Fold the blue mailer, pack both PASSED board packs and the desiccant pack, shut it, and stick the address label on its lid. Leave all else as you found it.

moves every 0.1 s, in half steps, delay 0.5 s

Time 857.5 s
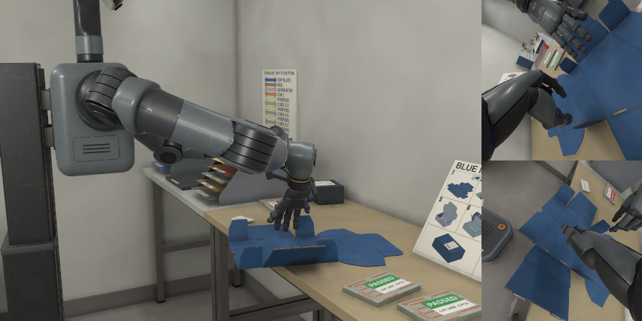C510 R531613581505594466485534593028t558603574i533642596m506652601r478644597e503537494 L548607641532595505469505595021t517480624i526428625m506456575r487460566e440561653

hold
R480512533500512500500e499506522 L507512520500514500500t500496500i500502500
R463522560500524502500e496516542 L510524539500526498500t500494500i500505500
R472524549500518502500 L508530530498520498500
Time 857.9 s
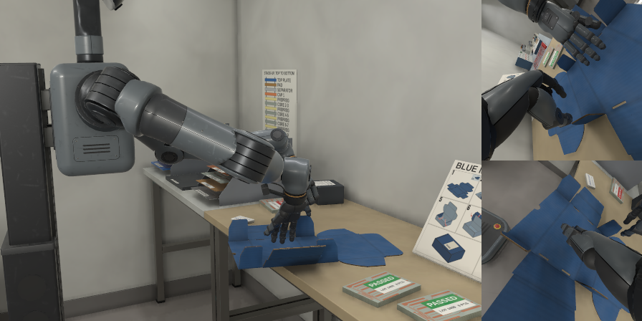C510 R529622587506594466485534593028t558603574i533642596m506653601r478644597e502544503 L549609642534594506471504595021t517480624i526428625m506456575r487460566e442561653

R491522516500506500500 L502536510t500495500i500505500
R500520498 L500530498t500495500i500505500
R500520492 L498522494t500495500i500505500
R500518492m500499502 L500514498t500495500i500505500
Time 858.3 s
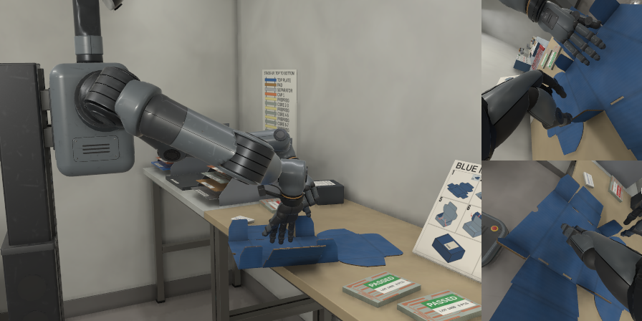C510 R526624592503594466490534594028t558603574i533642596m506653601r478644597e501545504 L550611645534594504477504597019t517478624i526429625m506456575r487460566e444559653

R500518492m500499502 L500510502t500495500i500505500
R500518494m500499502 Lt500495500i500505500
R500516494m500496505 L502504502t500494500i500505500
Lt500494500i500505500
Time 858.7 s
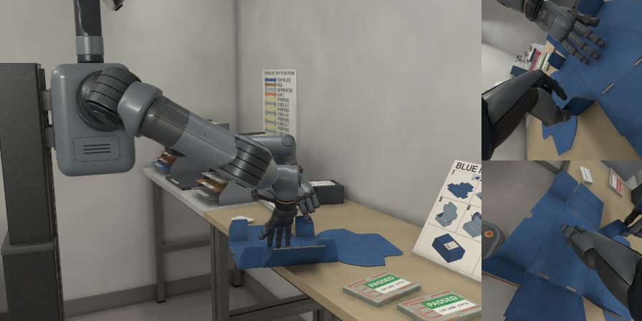C510 R524629596501594466495534594028t558603574i533642596m506653601r478644597e500548509 L551617647535594501483505598011t517473624i525434625m506456575r487460566e450555650

Rm500494508 Lt500494500i499505500
Rm500494507 L502502502t500494500i499506500
Rm500492509 L500502502t500495498i499505498
Rm500492509 L496502500t502486494i499514493m500500497r500500498
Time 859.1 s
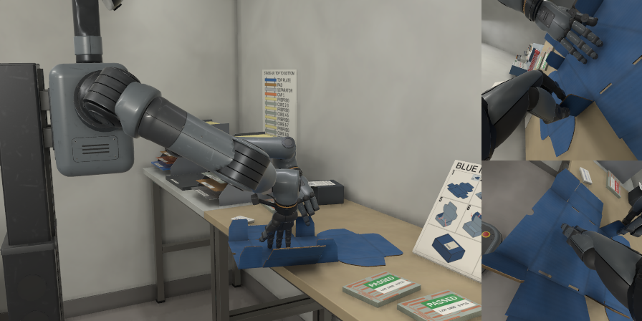C510 R524631595502595469495531595030t558603574i533642596m506657596r478644597e500549508 L551619647535594502483505598001t517466624i525441625m506456575r487460566e451555649

L490502500t503477490i498522488r500500497
Rm500492509 L480496499500500498500t504474488i498524487m500500497
Rm500492510 L470492497500500496500m500500497r500500497
Rm500491510 L460494496500500496500t505476489m500500497r500500497
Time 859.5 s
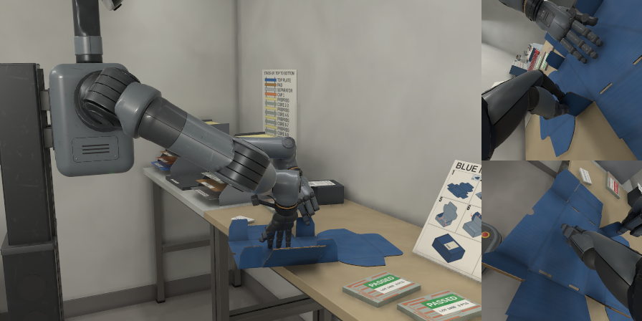C510 R524631594502595470495530595030t558603574i533642596m506657597r478644597e499549507 L551619647535594502483505598000t517461625i524445626m506456575r487460566e451555649

Rm500490511 L454498494500502496500i498525487m500500497
L452504492500502496500i498525486m500500497r500500497
Rm500490510 L450512492
Rm500490510 L448524491500502500500t507478490m500500497r500499497
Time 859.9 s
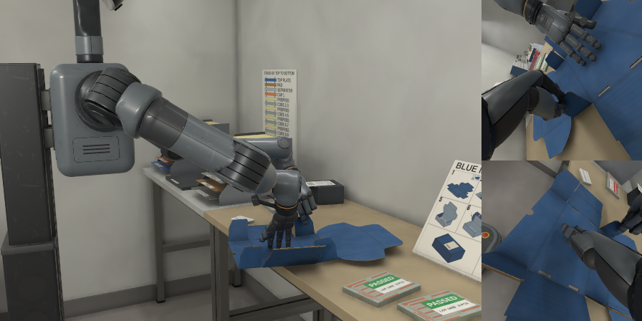C510 R524631595502595470495530595029t558603574i533642596m506656597r478644597e499549507 L548618646536593502483505598000t515459623i524446625m506456572r487460564e447558651

Rm500490511 L450536492500502500500
L454546492500502500500m500500497r500499498
L462552494500502502500t505478490i498527486m500499498r500499499
Rm500489511 L472554497500502502500
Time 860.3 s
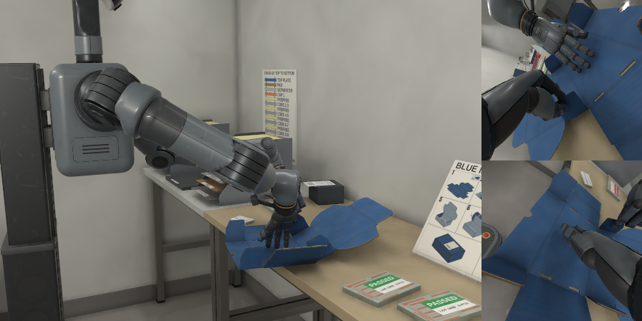C510 R523631595502596471493529595029t558603574i533642596m506654600r478644597e499549507 L541617646541591503483505598000t514458623i524445625m506456569r487460561e434565655

L484550497
R508516492490504502500m500489511 L496544498502506502500
L504532498504510502500
L504528498
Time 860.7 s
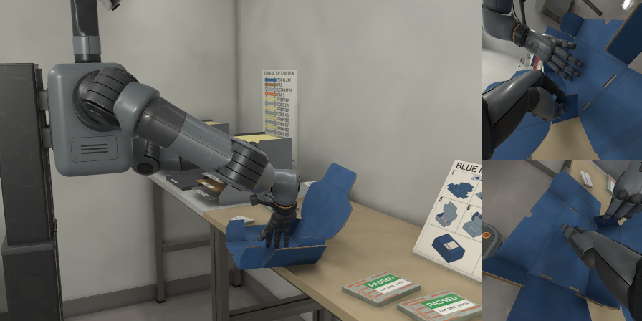C510 R523630595502595470494530595029t558603574i533642596m506654600r478644597e500549507 L530620644545589503483505598000t516457622i524443626m506456565r487458557e423570656

hold
L506528498502502506500
Rm500489511
hold
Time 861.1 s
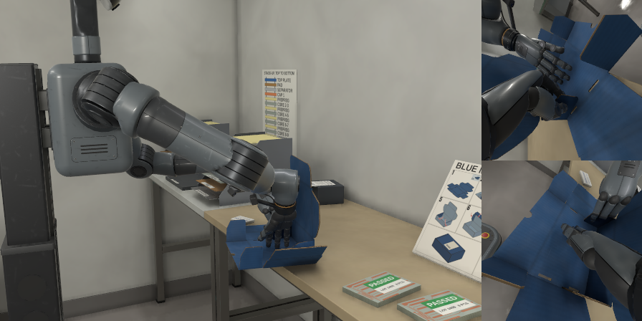C510 R523630595502596471495530595028t558603574i533642596m506653601r478644597e500549507 L526625643546589503485505599000t516457622i524443626m506455564r487458557e418572656

R506516492 L504528498
R500516492 L498528498
R494516492 L492528498
R489516489 L484528495
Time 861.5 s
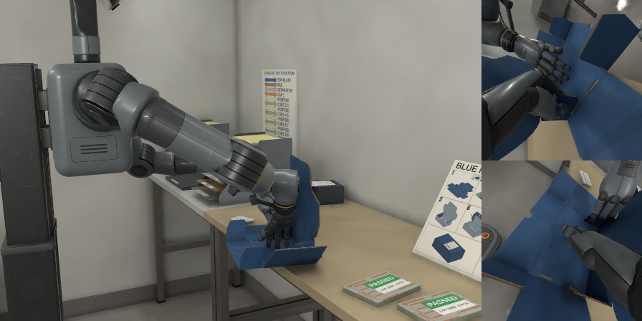C510 R523630595502596470495530595028t558603574i533642596m506653601r478644597e499549507 L527625643546589503486504599000t516457622i524443626m506455564r487458557e418572656

R481514487 L478528493
R479514487m500489512 L474528493
R480514491 L476526497
Rm500489511 L482526499
R494516496m500490510 L488526499500502506500
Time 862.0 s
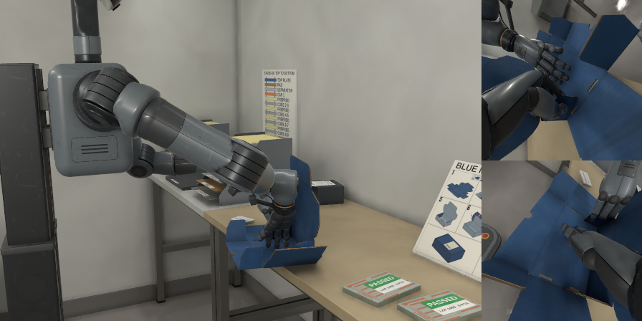C510 R523630595502596471495530595028t558603574i533642596m506653601r478644597e499549506 L526625643546589503486504599000t516457622i524443625m506455564r487458557e417572656

Rm500492508 L490526502
Rm500490509
R494512496 L490526500
R486484501488496501500m500491509
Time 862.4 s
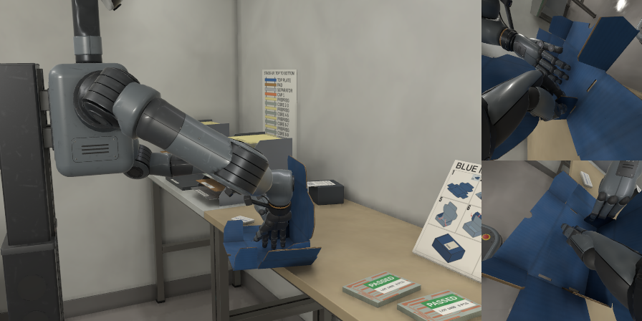C510 R519630594502596471497529596028t558603574i533642596m506652603r478644597e499550504 L523625642546588503486504599000t514457622i524444625m506455564r487458557e414573656

R472456509490498502500m500492508
R451444512494510502500m500494505 L492526500
R429450511500522500500m500505495
R414472508504532498500m500508493
